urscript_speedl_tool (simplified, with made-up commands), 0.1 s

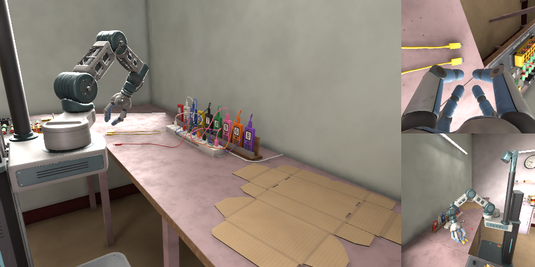R -476 353 1370, -53 85 -5, -66 -38 65, 32, tips 0 -25 157, 26 0 158, 0 26 157, -26 0 158. Base. Camera 416, 0 30 95, 100 -1 0

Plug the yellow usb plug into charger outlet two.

speedl(in_tool([0.031, -0.072, 0.036, -0.40, 0.47, -0.07]), a=5)
rq_move(204)
set_thumb([0.000, 0.000, 0.000])
set_index([0.000, 0.000, 0.000])
set_middle([0.000, 0.000, 0.000])
set_ring([0.000, 0.000, 0.000])
set_base([0.000, 0.000, 0.00])
